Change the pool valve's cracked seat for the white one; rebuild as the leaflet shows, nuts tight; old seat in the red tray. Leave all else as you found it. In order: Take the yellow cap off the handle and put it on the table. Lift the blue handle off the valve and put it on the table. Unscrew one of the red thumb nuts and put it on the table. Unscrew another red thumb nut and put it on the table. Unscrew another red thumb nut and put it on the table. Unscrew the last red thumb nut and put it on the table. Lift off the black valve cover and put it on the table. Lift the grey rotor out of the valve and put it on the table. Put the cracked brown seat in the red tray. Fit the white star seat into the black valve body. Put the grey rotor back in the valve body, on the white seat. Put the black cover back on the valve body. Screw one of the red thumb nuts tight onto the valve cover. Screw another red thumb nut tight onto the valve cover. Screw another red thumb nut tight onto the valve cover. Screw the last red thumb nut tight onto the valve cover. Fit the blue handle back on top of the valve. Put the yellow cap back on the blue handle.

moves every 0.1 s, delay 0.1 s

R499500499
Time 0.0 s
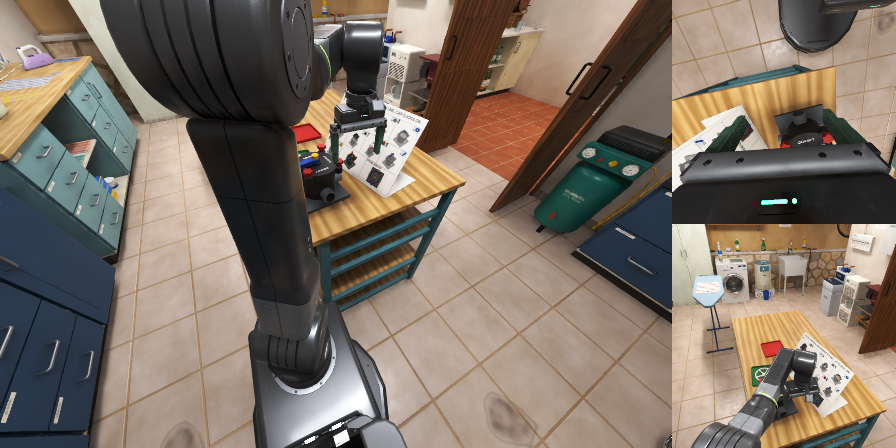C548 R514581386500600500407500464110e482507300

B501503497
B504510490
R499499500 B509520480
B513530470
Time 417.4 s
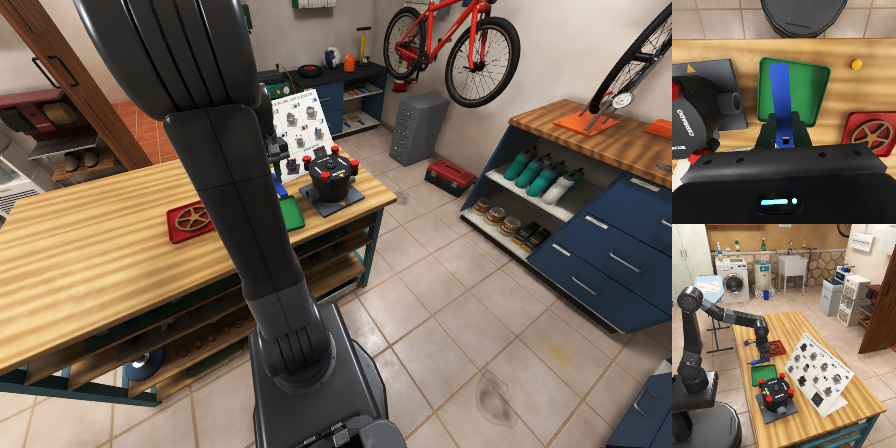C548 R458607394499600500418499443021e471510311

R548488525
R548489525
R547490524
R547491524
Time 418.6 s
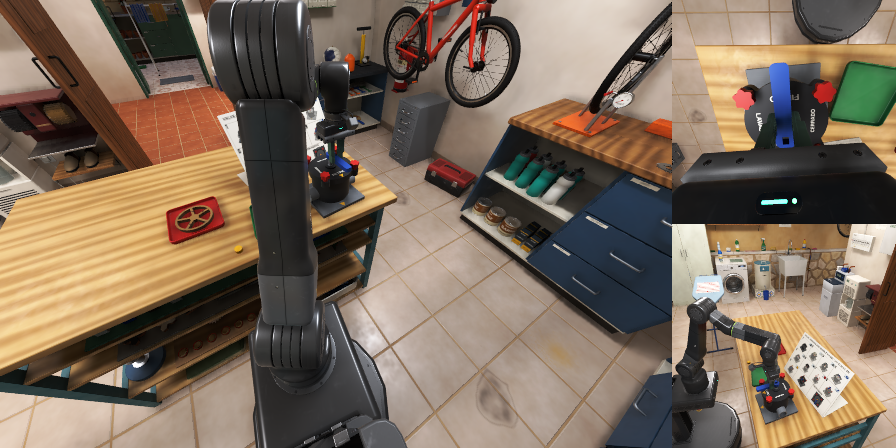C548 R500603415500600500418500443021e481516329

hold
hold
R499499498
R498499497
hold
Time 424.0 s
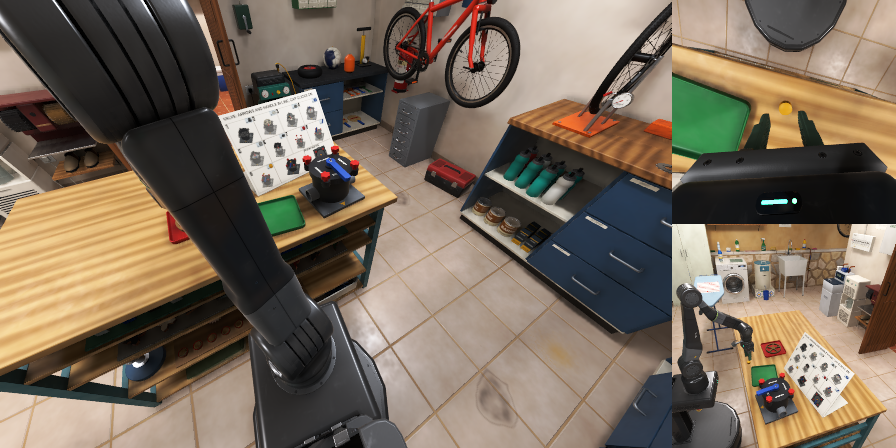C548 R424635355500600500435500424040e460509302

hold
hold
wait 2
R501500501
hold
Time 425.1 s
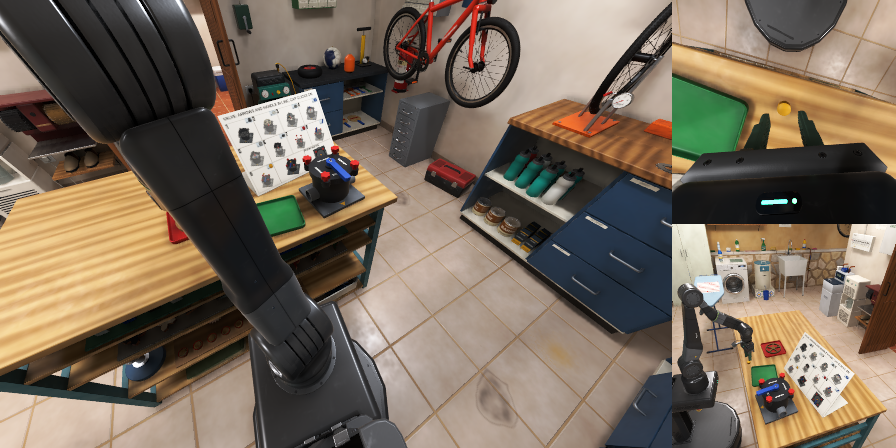C548 R424635355500600500435500424040e460509302

R501525500
R500525500
R500518500
R501509499
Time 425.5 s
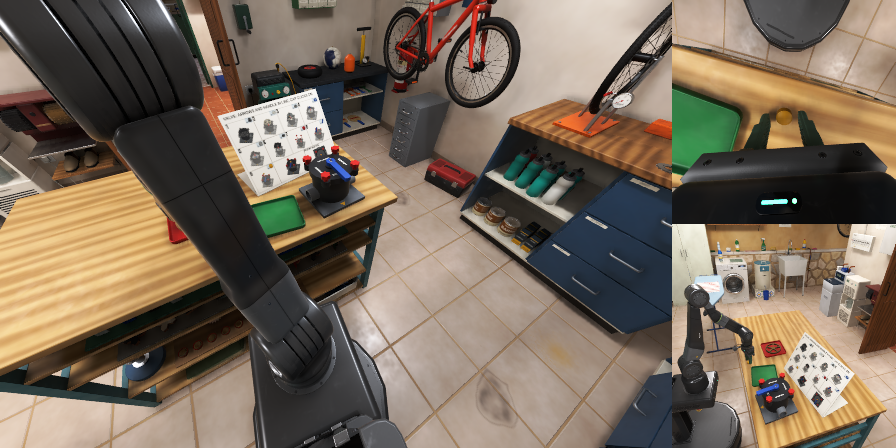C548 R424645355501600500435500424040e453512308

hold
hold
R500500500500501500460
R500500500
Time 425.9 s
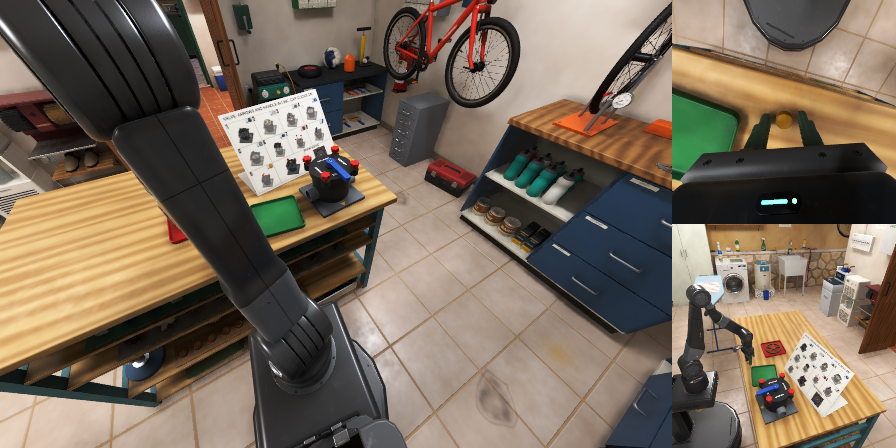C548 R424645355500600500435500424040e453512308

hold
hold
hold
hold
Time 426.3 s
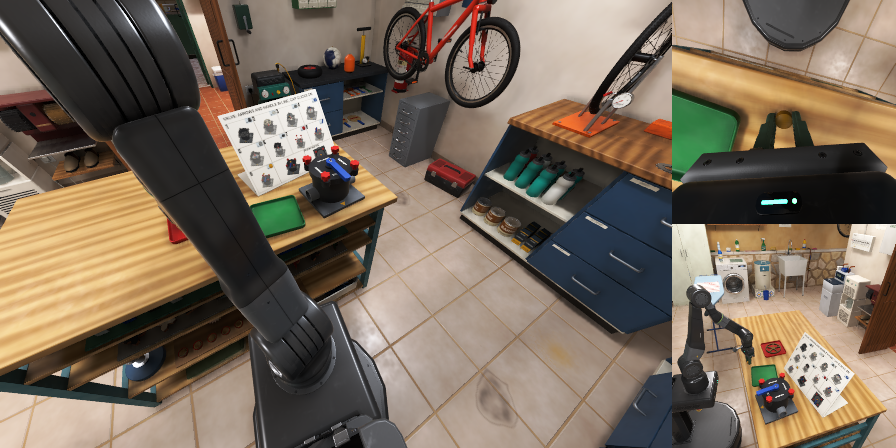C548 R424645355500600500435500424023e453512308

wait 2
R503487502
R508474506
R518468516
R528469524
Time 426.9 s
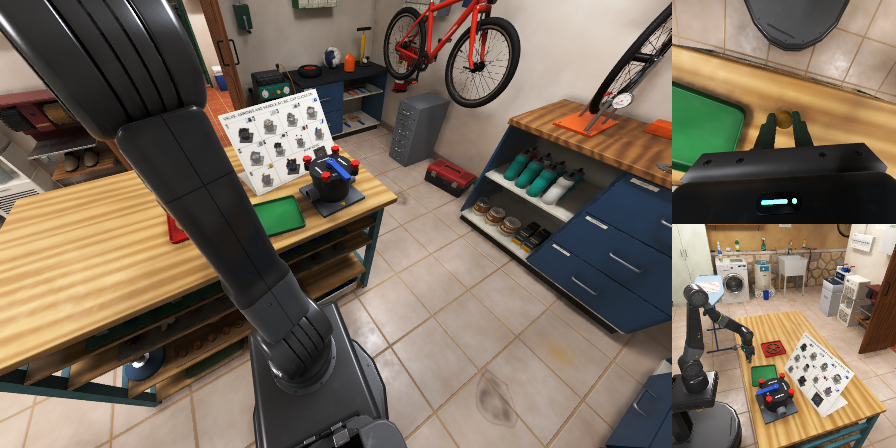C548 R426638357500600500435500424023e460510305

R532471530500500500500
R534473531
R535475532
R536477532
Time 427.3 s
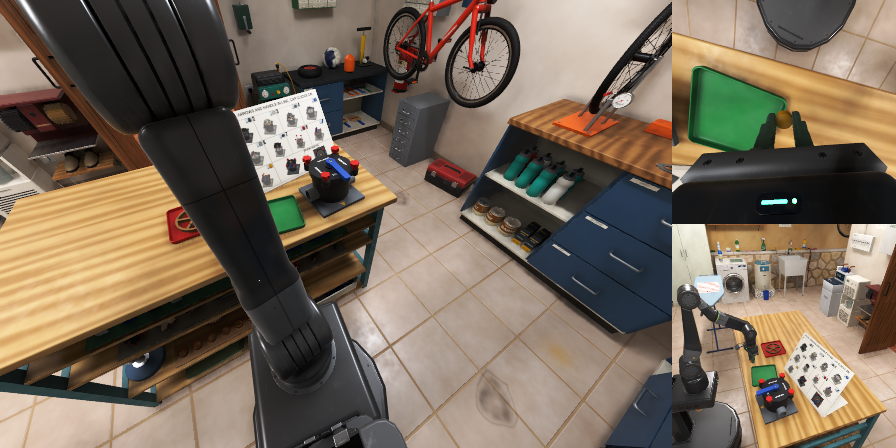C548 R440626370499600500435499424023e467508304

R536478533
R536478533
R536479533
R536480533
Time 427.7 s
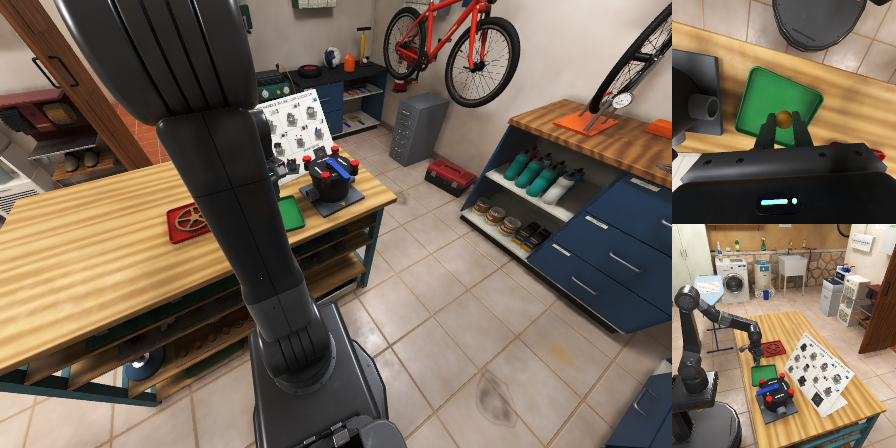C548 R456616384500600500435499424023e471509308

R536481534
R537481534
R537482533
R537483533
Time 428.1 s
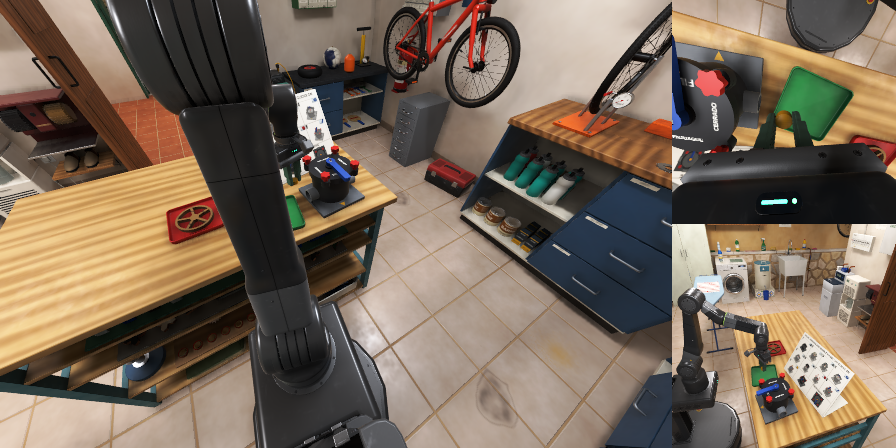C548 R472607399500600500435500424023e473511316

R537484534
R537485534
R536487533
R534491531
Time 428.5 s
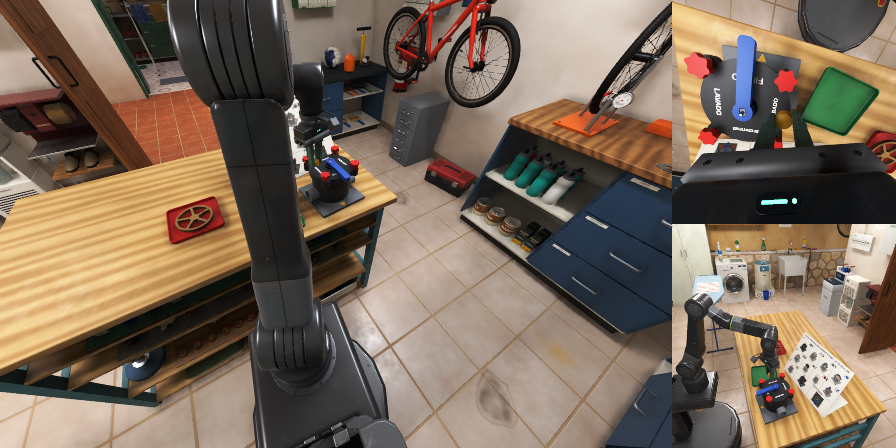C548 R488601414500600500435500424023e477515328

R523502520
R510510508
R502507501
R500502499
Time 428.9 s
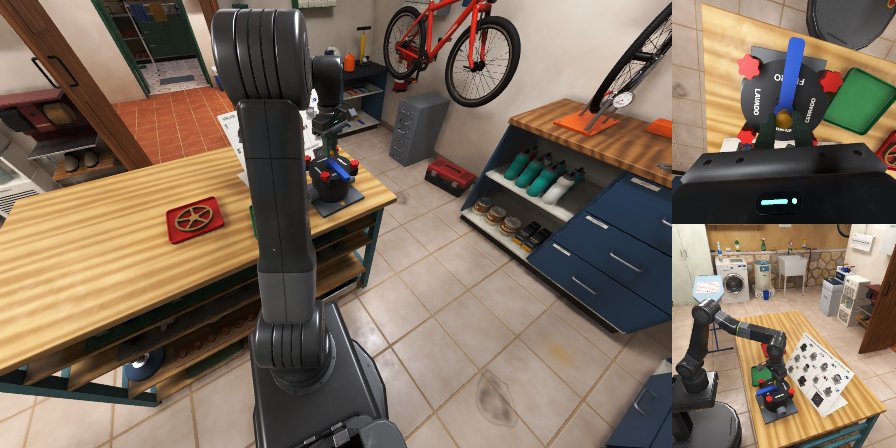C548 R496602422500600500435500424023e479518334

hold
hold
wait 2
R499498498
hold
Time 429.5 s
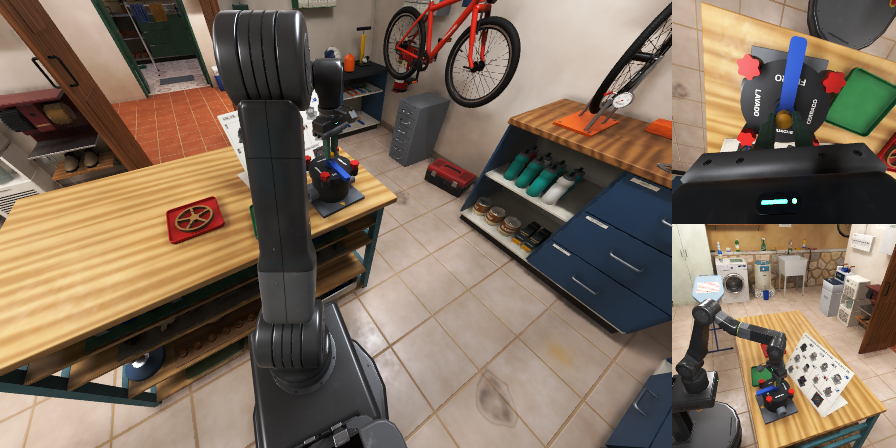C548 R496602422500600500435500424023e479518334

R499499498
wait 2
R499500498
R499502499
R499504499
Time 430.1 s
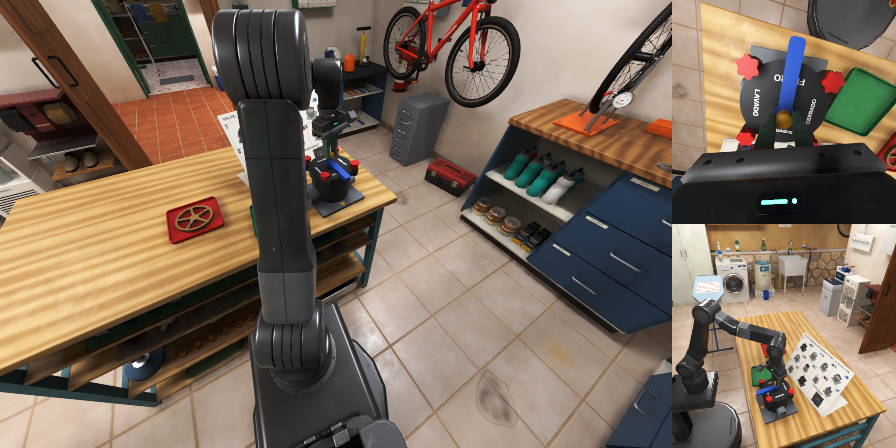C548 R496603421500600500435500424023e479518334

R500505499
R500505498
R500506498
R500506499
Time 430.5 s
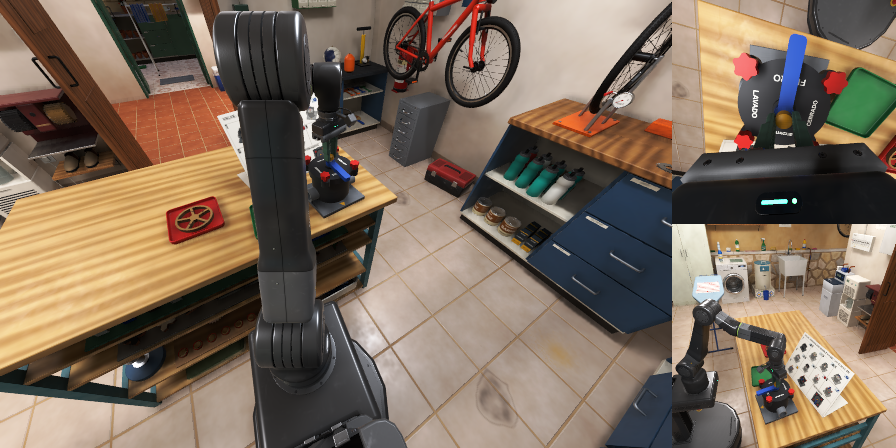C548 R496605421500600500435500424023e479518335

R500506499
hold
R499505499
hold
